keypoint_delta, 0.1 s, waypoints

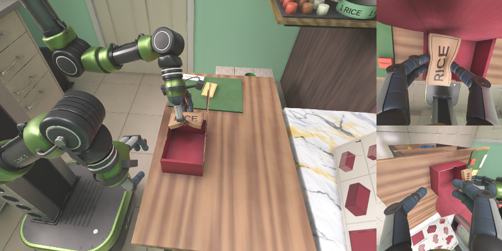R -124 472 297, 24 80 55, -2 -56 83, 49, tips 0 -34 145, 12 33 147, -12 33 146. L -10 529 510, 25 97 -3, -13 1 -99, 39, tips 0 27 145, 12 -27 147, -12 -31 147. Base. Camera 663, -1 75 66, 100 1 0

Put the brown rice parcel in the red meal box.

R499500500501497504501502496t500500500i500500499m500501500 L499519452503499512498500484t500498500i500502500m500501500 B500499500
